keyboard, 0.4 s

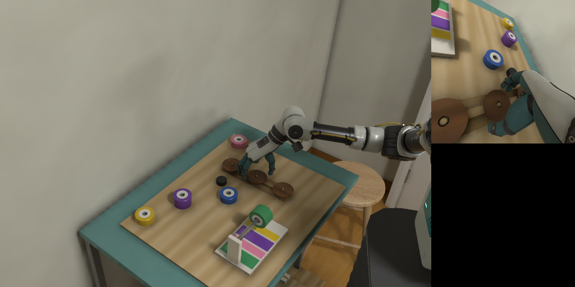R 153 981 1077, 0 100 0, -98 0 -21, 76, tips 15 1 124, 24 92 125, 6 92 125, -10 41 66, -22 39 60. Base. Camera 1021, 1 62 78, 100 -2 0

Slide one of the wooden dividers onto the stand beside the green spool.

> f7 x14 thumb 0 8 0 index 0 -9 0 middle 0 -8 0
